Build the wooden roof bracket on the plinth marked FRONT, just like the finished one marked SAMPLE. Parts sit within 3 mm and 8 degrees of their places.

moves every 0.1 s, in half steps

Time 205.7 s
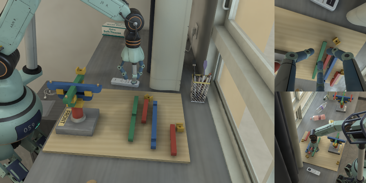C532 R498631483500600501596501471039t500473647i524514647m476514647e421529470

R535530513498464500500
R535532511498464500500
R537532511500464498500
R537532511500464498500
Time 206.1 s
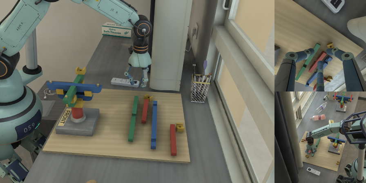C532 R506638485500600500600500498039t500473647i524514647m476514647e429535472

R535534511500464498500
R535536511500466498500
R533534511500468498500
R529532510500470498500
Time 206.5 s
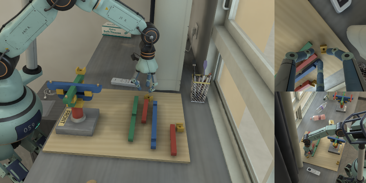C532 R513645488500600501597500524039t500473647i524514647m476514647e436543474

R521526509500478500500
R515522506500486500500
R508512503500492498500
R504506501
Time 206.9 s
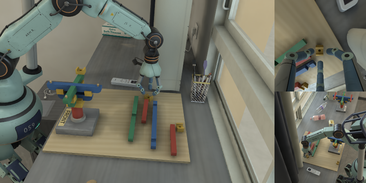C532 R517650489500600501593500536039t500473647i524514647m476514647e440547475

hold
hold
R500500500
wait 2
R496512497498500502500t500499500i501500500m499500500
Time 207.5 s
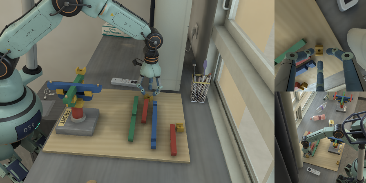C532 R517650489500600501593499536039t500473647i524514647m476514647e440547475

R494524497
R496532497
R498534498
R498528500
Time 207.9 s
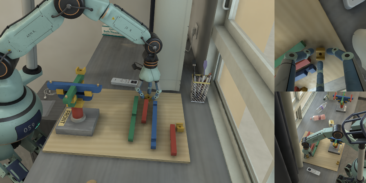C532 R516656488500600500593500536040t500472647i524514647m476514647e442549475

R500516500
R500506500
hold
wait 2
Rt500505500i495497500m504498500
